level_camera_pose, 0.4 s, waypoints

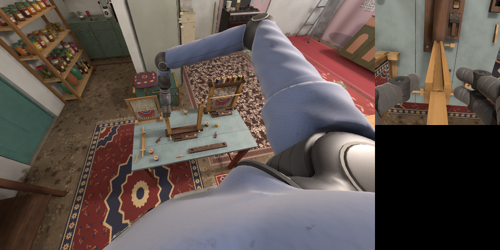R -160 675 619, -11 99 -3, 21 0 -98, 50, tips 0 -37 177, 15 36 178, -15 35 178. Base. Head -23 53. Camera 996, 0 81 59, 100 0 0
R460669405489599497521500402050t500500500i500500500m500500500 B500500500 E500500

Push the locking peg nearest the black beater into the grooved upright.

R460657405489599497521500402026t500512500i500489500m500488500
